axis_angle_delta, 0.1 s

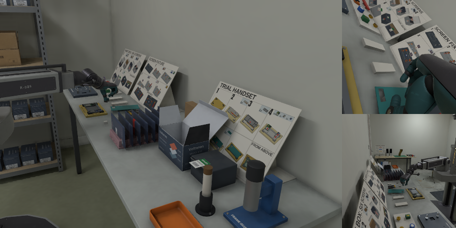R 555 459 872, 25 17 -95, 50 82 27, 13, tips 17 26 104, 17 70 106, 7 36 87, -9 31 78, -18 32 70. Base. Camera 645 -1088 1345, 16 92 -35, 99 -16 2

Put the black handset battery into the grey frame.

position: 4.7 -2.4 0.0; rotation: -0.28 -0.34 0.90 14.5; gripper: 1.3; thumb: 0.0 0.0 -0.1; index: 0.0 0.0 0.1; middle: 0.0 0.0 0.0; ring: 0.0 0.0 -0.1; little: 0.0 0.0 0.1
base: 0.0 0.0 0.0
